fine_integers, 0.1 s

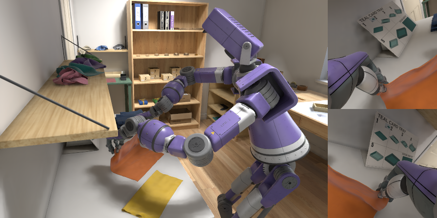R 591 -83 907, 21 9 -97, 95 -24 18, 0, tips 14 46 125, 22 51 126, 4 50 126, -12 46 122. L 651 117 907, 13 -17 -98, -93 33 -18, 0, tips 10 -40 124, 21 -44 123, 3 -50 126, -13 -47 122. Base. Camera 324 1064 1460, 10 -94 -33, -99 -12 2
59083,-8278,90652,24053,18928,3369,0,1377,4560,12468,2187,5098,12588,372,5027,12588,-1205,4643,12181,65131,11721,90667,-17858,25565,-3402,0,1025,-3997,12448,2121,-4380,12336,308,-4951,12606,-1250,-4741,12206,0,0,0

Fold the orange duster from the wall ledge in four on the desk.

56915,-7641,90607,23621,18664,3828,11,1924,8161,10569,1838,2714,11392,492,3843,11925,-1251,4718,12164,62900,12343,90612,-17594,25260,-4053,0,1944,-7623,10573,1774,-2677,11451,467,-3668,11954,-1249,-4779,12203,0,0,0
